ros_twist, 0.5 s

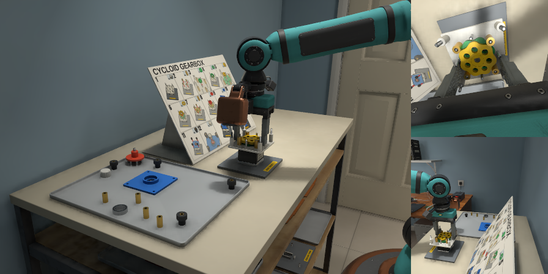R 500 317 87, 0 0 -100, -98 -18 0, 69. Base. Camera -6 1088 399, 62 -72 -32, -76 -65 0

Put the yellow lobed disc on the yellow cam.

twist: {linear: {x: 0.001, y: 0.004, z: 0.048}, angular: {x: 0.01, y: -0.01, z: -0.02}}
gripper: {position: 0.069}
cmd_vel: {linear: {x: 0.000, y: 0.000}, angular: {z: 0.000}}
